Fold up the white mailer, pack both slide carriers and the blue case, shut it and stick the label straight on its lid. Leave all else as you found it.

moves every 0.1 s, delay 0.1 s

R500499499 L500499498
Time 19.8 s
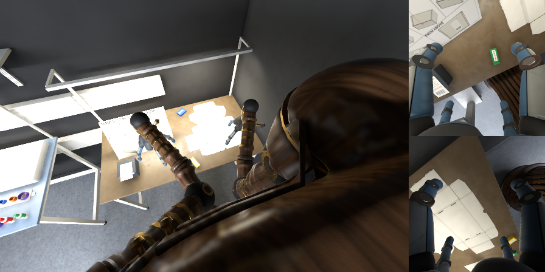C559 R557719382500600500417500444196t500390679i609500679m500609679r391500679e543678283 L426705347500600500583500556196t500610679i610500679m500390679r390500679e494642268 E466558

R500497499 L500497498
R500490498e500491502 L500491499e499491502
R499482498e500482501 L500483499e499482502
R499476498e500478502 L500476498e499477502
R500474498e499479503 L500474498e500477502
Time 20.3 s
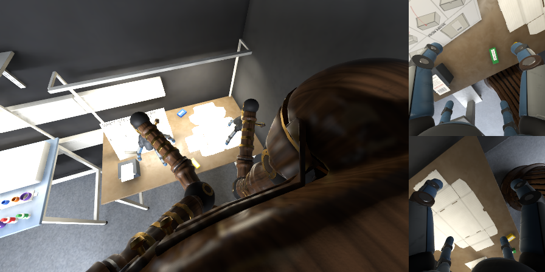C559 R557718382500600500417500444196t500390679i609500679m500609679r391500679e543678283 L426705347500600500583500556196t500610679i610500679m500390679r390500679e494642268 E466558

R500475499e499479504 L499475499e500478503
R499477499e499479503 L499477499e499479502
R500479499e500479502 L499479498e499479501
R500479499e500479502 L500479498e499478501
R500479498e500479502 L500479498e499478502
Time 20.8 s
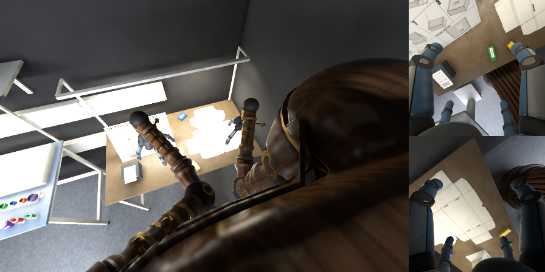C559 R558717382500600500417500444196t500390679i609500679m500609679r391500679e543678284 L426704347500600500583500556196t500610679i610500679m500390679r390500679e494642268 E466558

R499482498e500479501 L500482499e499480501
R500489498e500484500 L500490499e498485500
L499497498
hold
hold
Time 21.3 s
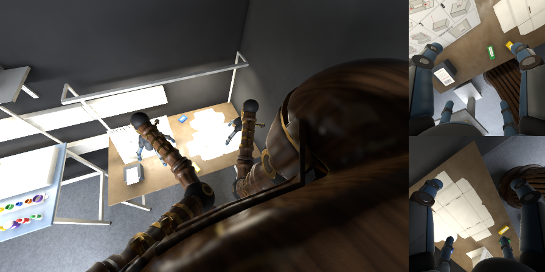C559 R557719382500600500417500444196t500390679i609500679m500609679r391500679e543678283 L426705347500600500583500556196t500610679i610500679m500390679r390500679e494643268 E466558

hold
hold
L501501498t500494500i494500500m500506500r506500500
L502503498t500489500i489500500m500511500r511500500
Lt500489500i488500500m500512500r512500500
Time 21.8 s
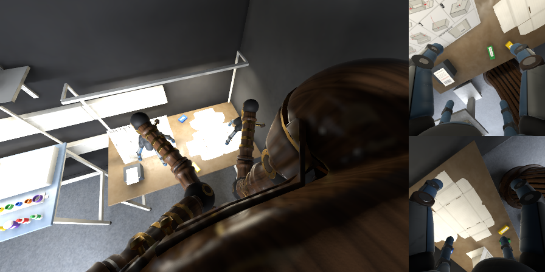C559 R557719382500600500417500444196t500390679i609500679m500609679r391500679e543678283 L426706347500600500583500556187t500603679i603500679m500397679r397500679e494643268 E466558

Lt500491500i489500500m500511500r511500500
Lt500494500i489500500m500511500r511500500
Lt500495500i489500500m500511500r511500500
Lt500495500i489500500m500511500r511500500
Lt500493500i489500500m500511500r511500500
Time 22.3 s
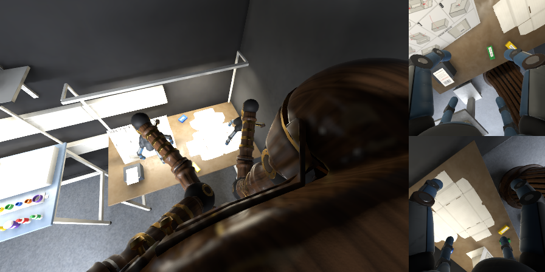C559 R557719382500600500417500444196t500390679i609500679m500609679r391500679e543678283 L426706347500600500583500556158t500591679i586500679m500414679r414500679e494643268 E466558

Lt500492500i489500500m500511500r511500500
L499499497t500491500i488500500m500511500r512500500
Lt500491500i488500500m500512500r512500500
Lt500491500i488500500m500512500r512500500
L500499498t500491500i488500500m500512500r512500500
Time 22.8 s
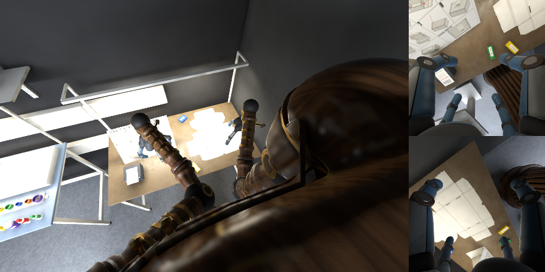C559 R557719382500600500417500444196t500390679i609500679m500609679r391500679e543678283 L426706347500600500583500556126t500578679i568500679m500432679r432500679e494643268 E466558

Lt500491500i488500500m500512500r512500500
Lt500490500i488500500m500512500r512500500
L499499499500501500500t500488500i488500500m500512500r512500500
L497499501501503500500t500488500i494500500m500506500r506500500
L495500503501506500500t500488500i495500500m500505500r505500500
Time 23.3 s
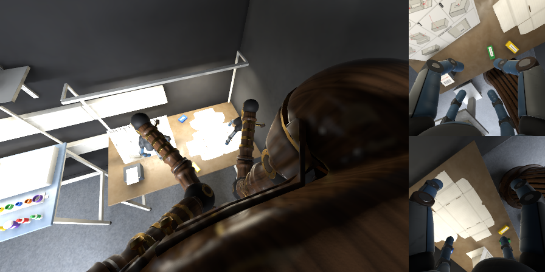C559 R557719382500600500417500444196t500390679i609500679m500609679r391500679e543678283 L426706347500600500584500555093t500561679i551500679m500449679r449500679e493643268 E466558

L493501504501508501500t500495500e489506501
L492502506501510501500t500494498i488500497m500512497r512500497e485509500
L490503506502512501500t500497500i499500500m500501500r501500500e483510500
L489504506502515501500t500496499i497500499m500503499r503500499e482511500
L489506506501517501500t500489497i489500496m500511496r511500496e479512499
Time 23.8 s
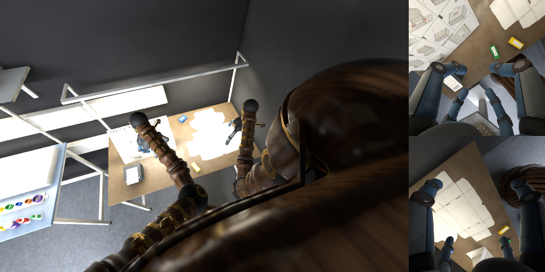C559 R557719382500600500417500444196t500390679i609500679m500609679r391500679e543678283 L421708351498600502593501535078t500551679i545500678m500454678r455500678e486648267 E466558

L489508506501519501500t500497501i503500501m500497501r497500501e476513498
L489510505501521501500e475514496
L490513503500524501500t500504502e473515495
L492516501499526501500e472515493
L494518499499527501500i502500500r498500500e473515491
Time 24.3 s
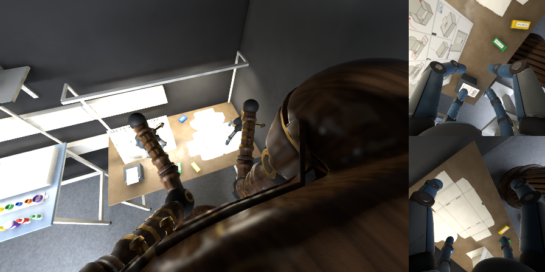C559 R558719382500600500417500444196t500390679i609500679m500609679r391500679e543678283 L416715354497600501600504494077t500549679i548500679m500452679r452500679e472656264 E466558

L497518498498528501500e475514490
L501518498498528501500e476513490
L504518499498528501500e479511490
L507517499498528502500e482509491
L510515501499527503500e484508491
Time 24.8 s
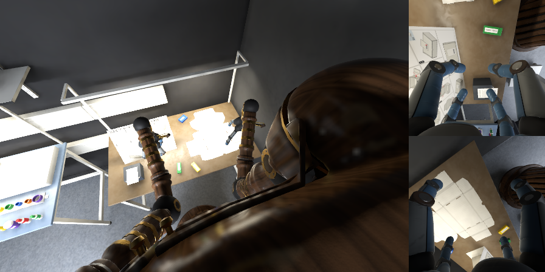C559 R558719382500600500417500444196t500390679i609500679m500609679r391500679e543678283 L417725354493600498582505443078t500549679i549500679m500452679r451500679e461663258 E466558

L511514502499527503500e484507491
L511514503500527502500e485506492
L510515503500526502500e486506492
L509515502501525502500e486506492
L509515501501524502500e486506491
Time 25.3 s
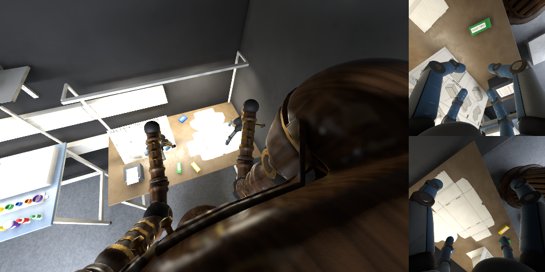C559 R558719382500600500417500444196t500390679i609500679m500609679r391500679e543678283 L423733357488599502544507410078t500549679i549500679m500452679r451500679e453667253 E466558

L509516500501524501500e486506491
L510517499501523501500e487506490
L511518497501522501500e488505489
L513518496501522500500e489504489
R500499499 L514519493501521499500e490505489
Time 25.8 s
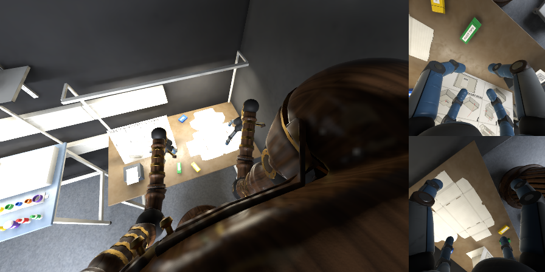C559 R558719382500600500417500444196t500390679i609500679m500609679r391500679e543678283 L429744357487599508501508400078t500549679i549500679m500452679r451500679e446670247 E466558

L515519491501520499500e492505489
L516520490500519499500e493504489
L517519490500517499500e494503491
L516518488500516499500e494503490
L516516487500515499500e495503490
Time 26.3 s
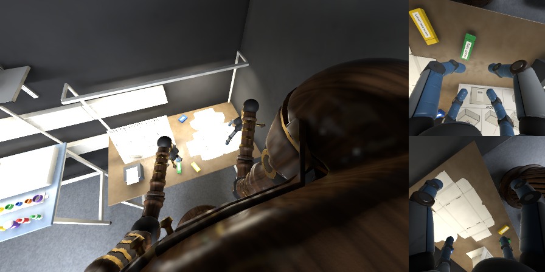C559 R558719382500600500417500444196t500390679i609500679m500609679r391500679e543678283 L438755352491599511466507406078t500549679i549500679m500452679r451500679e442672240 E466558

L516515488500513498500e497503492
L514514488500511498500e498503493
L513511490500510498500e498502494
L511509491500509499500e498501496
L510508491500507499500e498501496
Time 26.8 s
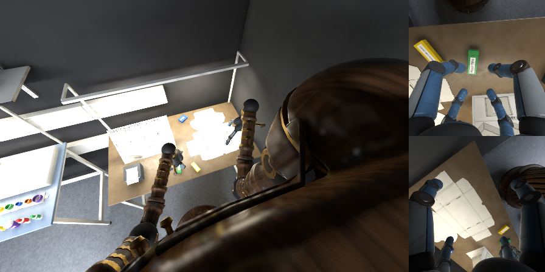C559 R558719383500600500417500444196t500390679i609500679m500609679r391500679e543678284 L446762347496599512447508415078t500549679i549500679m500452679r451500679e441674236 E466558

L507507492500505499500
L505504494500504499500
L503501497
hold
hold
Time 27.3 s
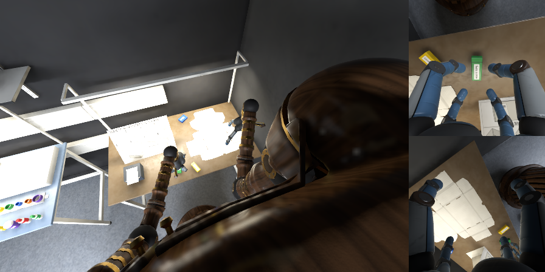C559 R558719383500600500417500444196t500390679i609500679m500609679r391500679e543678284 L449764345498599512442508419078t500549679i549500679m500452679r451500679e441674234 E466558

hold
L500517499500501500500
L501533500
L502532500500501500500
L501522499
L500511499
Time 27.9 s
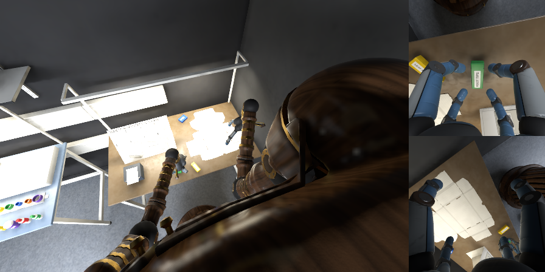C559 R558719383500600500417500444196t500390679i609500679m500609679r391500679e543678284 L449776346498599511441508419078t500549679i549500679m500452679r451500679e441673239 E466558

hold
L500500498t500497500i497500500m500503500r503500500
Lt500491500i492500500m500509500r509500500
Lt500488500i488500500m500513500r512500500
Lt500488500i488500500m500513500r512500500
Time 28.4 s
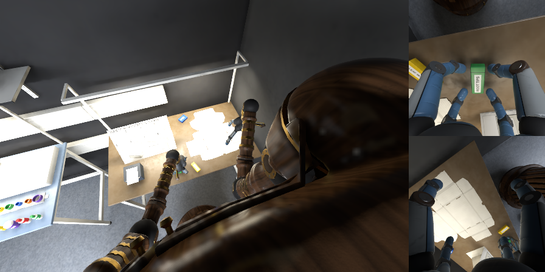C559 R558719383500600500417500444196t500390679i609500679m500609679r391500679e543678284 L449778346498599511441508419067t500543679i544500679m500457679r456500679e441673239 E466558

Lt500488500i488500500m500513500r513500500
Lt500495500i490500500m500506500r506500500
Lt500499499i498500499m500503499r502500499
Lt500496497i493501496m499508495r507499496
Lt500491496i488501494m499514493r513499494
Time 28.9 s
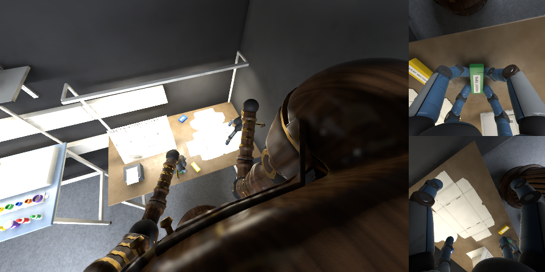C559 R558719383500600500417500444196t500390679i609500679m500609679r391500679e543678284 L449778345498599511441508420048t500534679i534499680m500467680r465501680e441673239 E466558

Lt500489495i486501493m499515493r515499493
L499496499i487501494
L494482500i489504495r511496495
L487469502501499500500i491506497m497514494r508494497
L470476506500497500500i491507497m494512495r509494497
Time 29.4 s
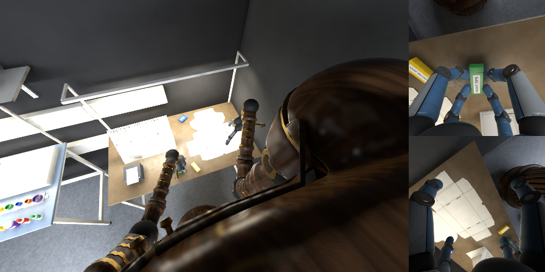C559 R558719382500600500417500444196t500390679i609500679m500609679r391500679e543678283 L448773346498599512441508419042t500532678i530496677m503470678r470503677e440674236 E466558

L454491509500495500500
R499499499 L447500512500495500500i491509496m493512495r509493496
L447502512500495500500
L447502511500495500500
L451502509500495500500i491510496m492512494r509492496
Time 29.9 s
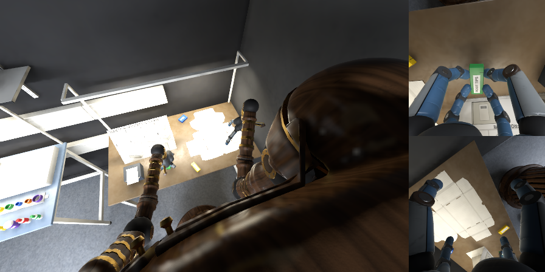C559 R558719383500600500417500444196t500390679i609500679m500609679r391500679e543678284 L422770352498599512448509415042t500532678i530497677m503470678r470503677e434671244 E466558

L470500505
L490499501
hold
Li491511496m491512495r509490496
hold
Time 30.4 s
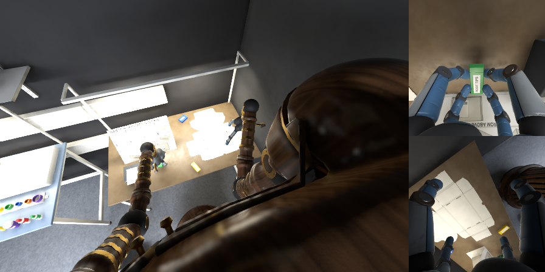C559 R558719382500600500417500444196t500390679i609500679m500609679r391500679e543678283 L412770354497599511451509413042t500532678i530497677m503470678r470503677e431669247 E466558

hold
Lm490512494
L500499499
hold
hold
L500510499
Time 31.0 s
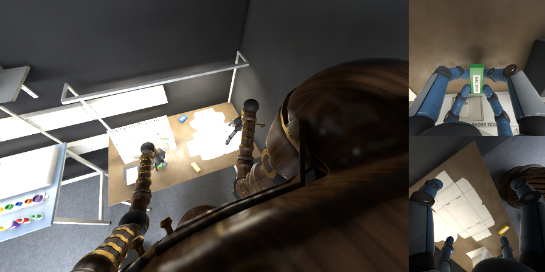C559 R558719382500600500417500444196t500390679i609500679m500609679r391500679e543678283 L412770354497599512451509413042t500532678i530497677m503470678r470502677e431669247 E466558

L500520499
L500517499
L500509499t500493497i493508497m492509496r507493497
L500504498t500498499i498503499m497503499r503497499
Lt500501500i501500500m500499500r499500500
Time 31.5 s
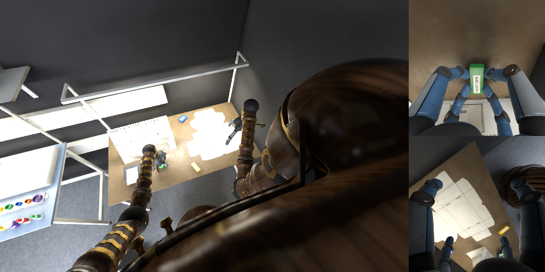C559 R558719382500600500417500444196t500390679i609500679m500609679r391500679e543678283 L412778354497599511451508413043t500532678i531497677m503470678r470502677e431668250 E466558

Lt500501500i501500500m500499500r499500500
Lt500502500i502501500m499498500r498499500
Lt500502500i502501500m499498500r497499500
Lt500506500i506502500m498492500r493498500
Lt500510500i511503501m497489500r489498501
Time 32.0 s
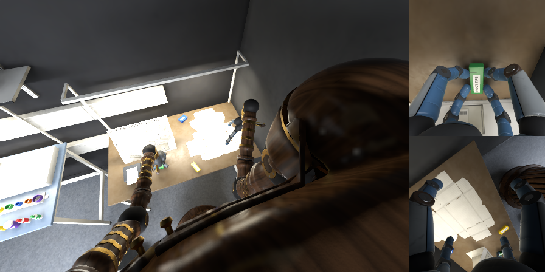C559 R558719382500600500417500444196t500390679i609500679m500609679r391500679e543678283 L412778354497599512451509413049t500535678i534496677m503467678r467503677e431668250 E466558

Lt500510500i508503501m498491500r492498501
Lt500508501
L500496498t500507501i503501501m499497501r497499501
L500482499
L503468499500499500500t500501500i503500500m499498500r497500500
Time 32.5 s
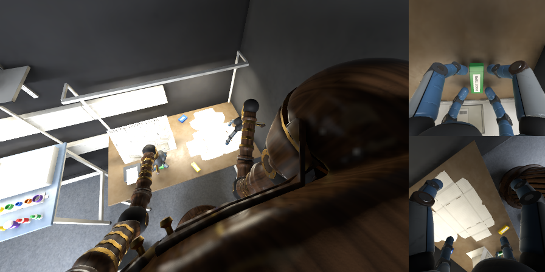C559 R558719382500600500417500444196t500390679i609500679m500609679r391500679e543678283 L412776353497599511451508413072t500548679i543500679m501457679r457500679e431669249 E466558

L519469497500496500500t500497500i502500500r498500500
L538480494500493500500t500497500i502500500m500498500r498500500
L550489494500491501500
L554495494500490500500i502500500m500498500r498500500
L554498494500490500500t500501500
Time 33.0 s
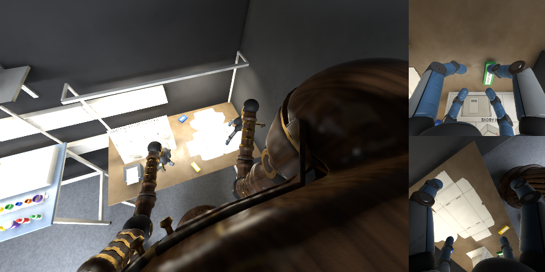C559 R558719383500600500417500444196t500390679i609500679m500609679r391500679e543678284 L429765353495599512462509408072t500546679i546500679m500454679r455500679e438672242 E466558

L554499493500490500500r498500500
L554499493500491499500m500499500
L554499493500491499500t500501500i501500500m500499500
L553498493500490499500m500499500
L553498493500490499500t500502500i502500500m500498500r499500500
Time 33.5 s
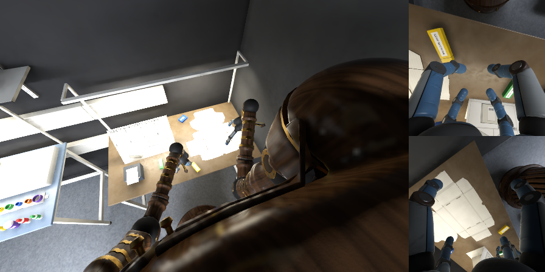C559 R558719383500600500417500444196t500390679i609500679m500609679r391500679e543678284 L459765350493599510480509402075t500547679i547500679m500453679r453500679e445672242 E466558

L554498493500491500500t500501500
L550498494500491500500i501500500m500499500
L530498496
L510499498
hold
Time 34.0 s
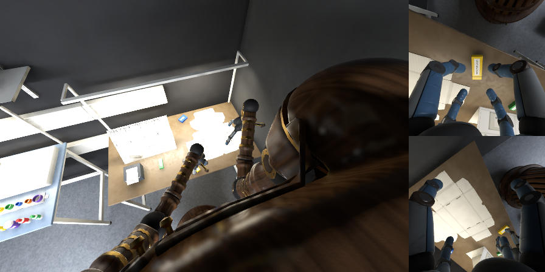C559 R557719382500600500417500444196t500390679i609500679m500609679r391500679e543678283 L481764347491599509494509401078t500549679i549500679m500451679r452500679e450670246 E466558

L498499499500500499500
L499502498
L500516498
L501530498500501500500
L501531499
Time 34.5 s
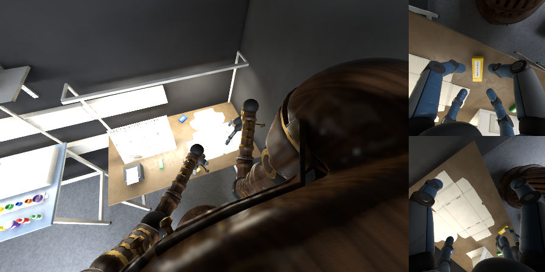C559 R558719383500600500417500444196t500390679i609500679m500609679r391500679e543678284 L481769348491599509494508401078t500549679i549500679m500451679r452500679e452669249 E466558

L500523499
L499511498
hold
hold
Lt500497500i498501500m500503500r503500500
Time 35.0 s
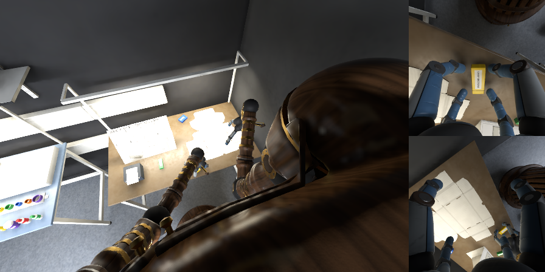C559 R557719382500600500417500444196t500390679i609500679m500609679r391500679e543678283 L481778347492599509494508401077t500548679i548499679m500451679r452500679e452668251 E466558

Lt500492500i492501500m500508500r509500500
Lt500488500i489501500m500512500r512500500
Lt500488500i489500500m500512500r513500500
Lt500488500i488500500m500512500r513500500
Lt500495500i489500500m500510500r506500500
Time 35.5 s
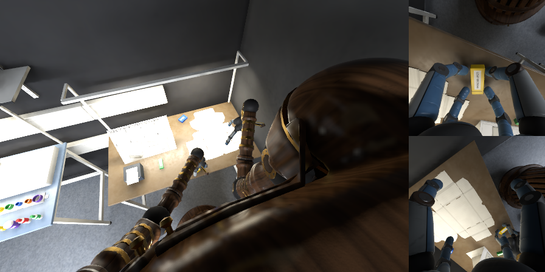C559 R557719382500600500417500444196t500390679i609500679m500609679r391500679e543678283 L481778347492599509493508401052t500535679i537500679m500463679r464500679e452668251 E466558

L500500499t500499500i499500500m500502499r502500499
Lt500496497i494500496m499506496r507499496
Lt500492495i490501494m499511494r514498493
Lt500490495i486501493m499514493r516498492
L499496499i488503495r513498494
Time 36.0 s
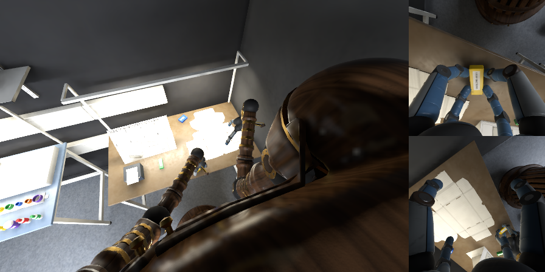C559 R557719383500600500417500444196t500390679i609500679m500609679r391500679e543678284 L481778347492599509493508401045t500532678i533498677m501467678r470502678e452668251 E466558

L496482497500501500500r510496496
L491470495i488505496m497513495
L477475491500503500500i488505495r509494496
L462488486500505500500
L454498483500506500500
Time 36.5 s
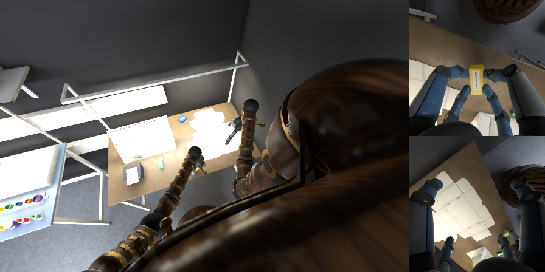C559 R557719382500600500417500444196t500390679i609500679m500609679r391500679e543678283 L474769345492599509490508401043t500531677i533498678m502468678r471503677e447672240 E466558

L453501483500506500500
L453502484500506501500i488506495m496513494r509493496
L453502484500507501500
L453502483500507501500
L453501483500506501500i488507495r509492497
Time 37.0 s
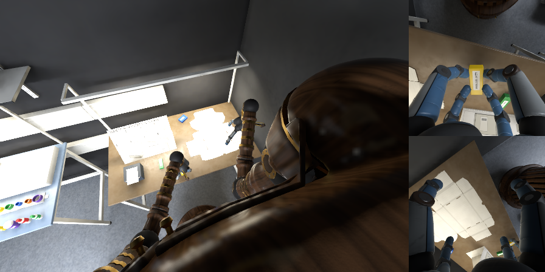C559 R558719383500600500417500444196t500390679i609500679m500609679r391500679e543678284 L449769336494599510477509403044t500531677i533498678m502468678r471502677e442676226 E466558

L454501483500506501500
L454501483500506500500
L454502483500506500500i488508495m495513495r509491496
L457501484500505501500
L473500489500503501500
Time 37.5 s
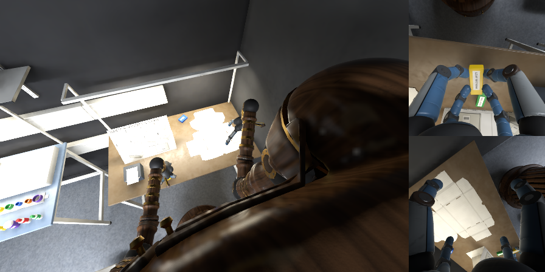C559 R558719383500600500417500444196t500390679i609500679m500609679r391500679e543678284 L424770327496599511466509406044t500531678i533499678m502468678r471502678e440677218 E466558

hold
Li488509495m494513494r509491496
hold
L500501499
L500510499
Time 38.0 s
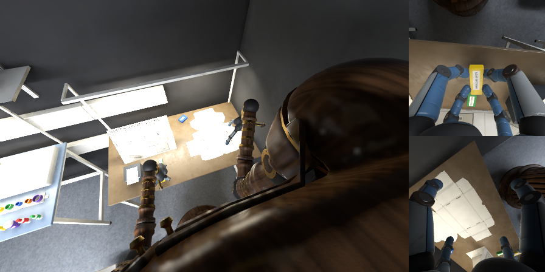C559 R558719383500600500417500444196t500390679i609500679m500609679r391500679e543678284 L420770326495599511464509407044t500531678i533499678m502468678r471502678e440677217 E466558

L499519499
L499517499
L500510498t501494498i491504496m496510496r507496497
L501504498t500498499i497502499m498504499r502498499
Lt500501500i501500500m500499500r499500500
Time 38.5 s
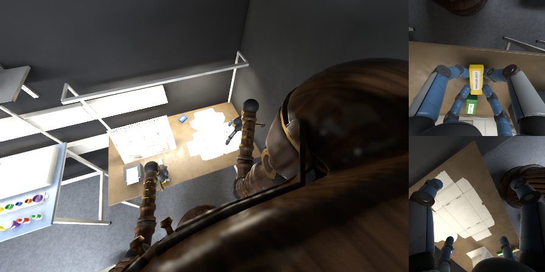C559 R558719383500600500417500444196t500390679i609500679m500609679r391500679e543678284 L420778326495599511464508407044t500531678i533499678m502468678r471503678e440677219 E466558

Lt500501500r499499500
Lt500502500i502501500m500498500r498499500
Lt500502500i502501500m499498500r497499500
Lt500506500i506501500m499494500r492498500
Lt500509500i509502500m498492500r489498500
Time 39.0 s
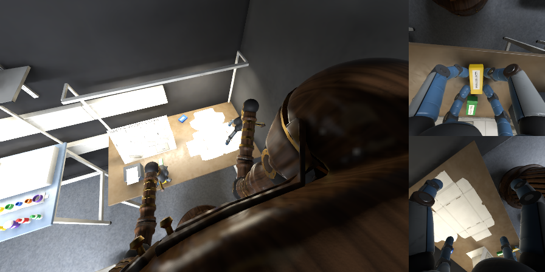C559 R558719383500600500417500444196t500390679i609500679m500609679r391500679e543678284 L420778326495599511464509407050t500534678i536498678m502465679r468503678e440677219 E466558

Li507501501r491498501
Lt500504501i502501501
R497500499t500503500i498500500m500498500r502500500 L499497499t500502501i501500501m499498501r497499501
R483508501500500501500t500505500i495500500m500495500r505500500 L499485499m499499500
R467516504499500502500t500507500i493500500m500493500r507500500 L501473500t500503500i502500500m499497500r496500500
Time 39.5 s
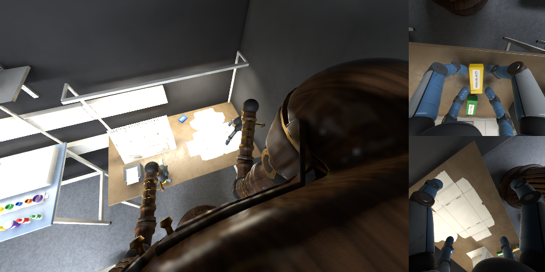C559 R556719383500600500417500444196t500392679i608500679m500608679r392500679e543678284 L420777326495599511464509407067t500543679i543500679m500457679r458500679e440677219 E466558

R460519505498500503500t500510500i489500500m500490500r510500500 L510470508499498499500i502500500r497500500
R459519505498500503500t500509500i489500500m500489500r511500500 L519473518497496499500
R460520505499500503500t500507500i489500500m500489500r511500500 L527481527496495498500t500502500i502500500m500497500r498500500
R460520506499500503500t500505500i489500500m500489500r511500500 L532490532496495498500t500502500i503500500m500497500r497500500
R460519505499500503500t500505500i489500500m500489500r511500500 L533493533496494498500t500502500
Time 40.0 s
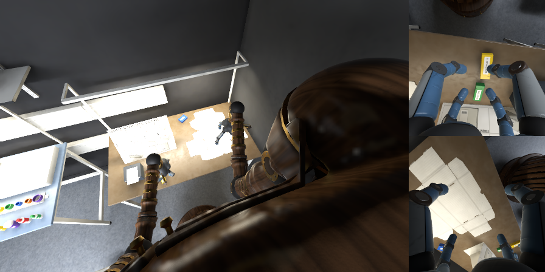C559 R535731386495600496417494444167t500406679i592500679m500592679r408500679e541677287 L429764335497600507470506405074t500547679i546500679m500454679r454500679e439675230 E466558

R460519504499500503500t500506500i489500500m500489500r511500500 L533493532496494498500t500502500i503500500m500498500r498500500
R460519504499500503500t500508500i489500500m500489500r511500500 L533493531497494497500t500502500m500498500r498500500
R460518505499500503500t500509500i489500500m500489500r511500500 L531493529497494497500
R460519504499500503500t500509500i489500500m500489500r511500500 L519495517
R460519505499500504500t500509500i489500500m500489500r511500500
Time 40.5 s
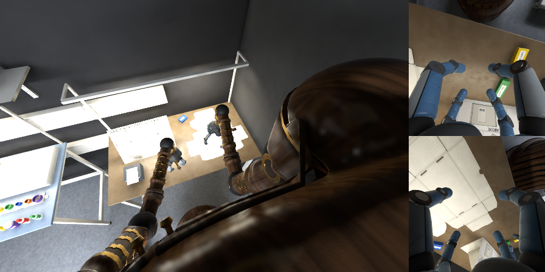C559 R513742389491599492418488444138t500417679i575500679m500575679r425500679e537676292 L446761352499600500481500402079t500549679i549500679m500451679r451500679e440668250 E466558

R459518505499500504500t500509500i488500500m500488500r512500500
R459518504500500503500t500509500i488500500m500488500r512500500 L499498498
R460519504500500503500t500509500i488500500m500488500r512500500
R461519505499500503500t500511500i487500500m500487500r513500500
R460519506499500503500t500512500i487500500m500487500r513500500
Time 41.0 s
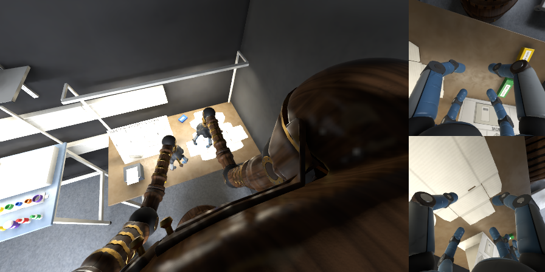C559 R490753392485598489419482445106t500432679i557500679m500557679r443500679e531674301 L447761352500600500481500402080t500549679i549500679m500451679r450500679e441669250 E466558

R460519506499500504500t500512500i487500500m500487500r513500500
R460519505499500504500t500513500i487500500m500487500r513500500e480490522
R463517505500500503500t500513499i494500499m500494499r506500499
R477509502t500513499i494500499m500494499r506500499
Rt500513500i496500500m500496500r504500500
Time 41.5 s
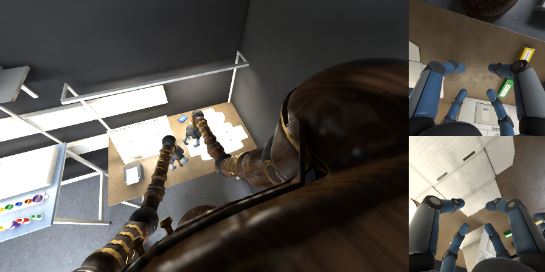C559 R469764394481597486420476445069t500452679i540500679m500541679r459500679e523669311 L447761352500600500481500402080t500549679i549500679m500451679r450500679e441669249 E466558

Rt500501500i495500499m500495499r505500499
R501499498t500503498i490500497m500489497r511500497
Rt500503500i499500500m500499500r501500500
Rt500505499i497500499m500497499r503500499 B502494497
Rt500507499i494500498m500494498r506500498 B506485491
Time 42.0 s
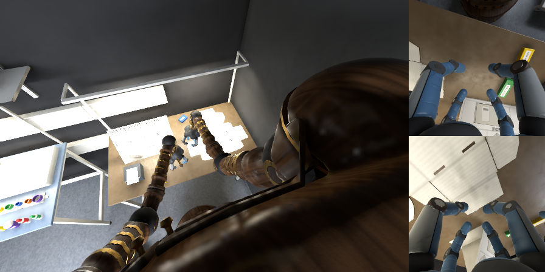C559 R469764395480597487420476445052t500462678i533500678m500533678r467500678e523670311 L447761352500600500481500402080t500549679i549500679m500451679r450500679e441669250 E466558

Rt500501501i503500501m500503501r497500501 B510474485
R503501502499500501500 B513464480
B516456476
Ri503500501r497500501 B518450472
B519447470
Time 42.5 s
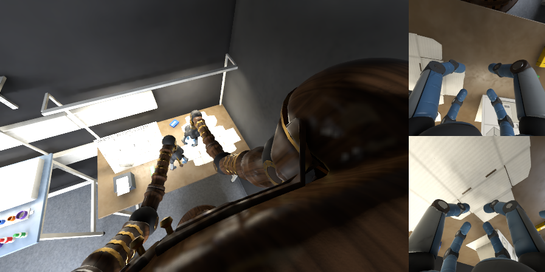C559 R469764395480597487420476445053t500464679i536500678m500536679r464500679e526669314 L447761353500600500481500402080t500550679i549500679m500451679r450500679e444669254 E466558

B519446469
B518447470
B517450472
B516455475
B513463478
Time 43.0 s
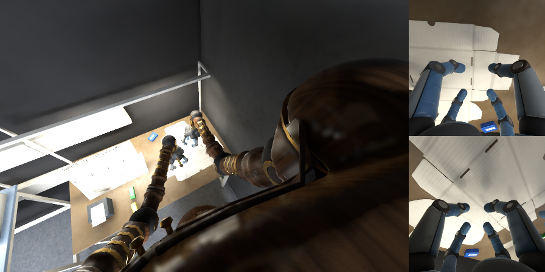C559 R469764394480597486420475445053t500463679i536500679m500536679r464500679e525670311 L447761351500600500481500402080t500550679i549500679m500451679r450500679e442669251 E466558

B510472484
B507482490
hold
L498499497
hold
